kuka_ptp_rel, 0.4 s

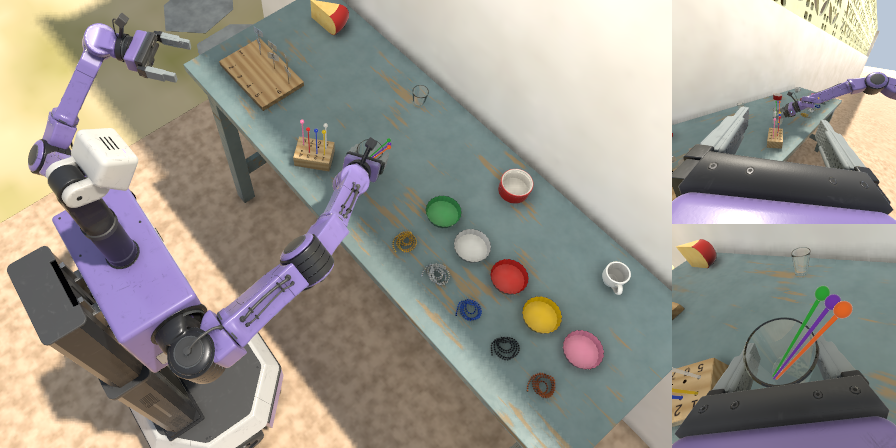R joints 100 -4 40 54 73 5 61, 741 67 67, 68 48 -55, 58 -82 0, 77. L joints 150 128 66 114 112 84 -77, 398 430 342, 66 -75 -7, -75 -66 -6, 94. Torso joints 711. Camera 120 -680 1504, 26 38 -89, 82 -57 -1

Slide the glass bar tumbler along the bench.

R: PTP_REL {A1 -2.42, A2 5.86, A3 13.91, A4 10.03, A5 -34.92, A6 23.67, A7 16.57}
R: GRIP(67.0)
L: PTP_REL {A1 -0.06, A2 0.14, A3 0.00, A4 -0.02, A5 -0.01, A6 0.09, A7 -0.18}
